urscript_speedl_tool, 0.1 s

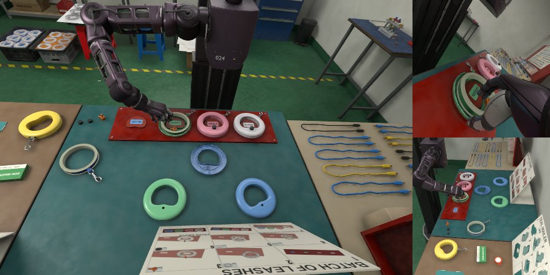R -127 602 576, 16 99 2, 98 -16 13, 42, tips 12 11 105, 20 66 106, 5 66 105, -9 34 55, -18 33 50. Base. Camera 648, 8 77 63, 100 -10 0

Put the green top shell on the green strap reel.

speedl(in_tool([-0.102, 0.001, -0.096, 0.10, -0.03, 0.18]), a=5)
rq_move(121)
set_thumb([0.000, 0.000, 0.000])
set_index([0.000, 0.000, 0.000])
set_middle([0.000, 0.000, 0.000])
set_ring([0.000, 0.000, 0.000])
set_little([0.000, 0.000, 0.000])
set_base([0.000, 0.000, 0.00])
